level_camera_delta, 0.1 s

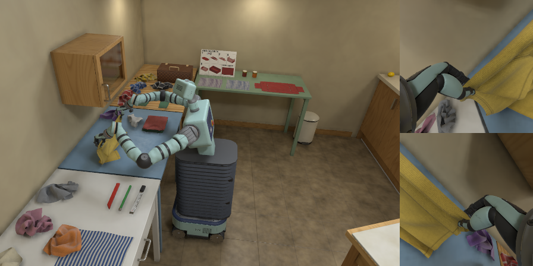R -557 1075 1868, -20 98 2, -97 -20 10, 1, tips 13 33 105, 18 46 105, 4 46 105. L -596 1074 1496, -20 98 2, 97 20 -11, 1, tips 13 -30 105, 18 -44 106, 4 -43 106. Base. Camera 1227, 3 54 84, 100 -5 0

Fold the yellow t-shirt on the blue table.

R482490501500500502499t505537477i498475486m500487493 L482490502500500503499t506461477i497526485m500514492 B500500500
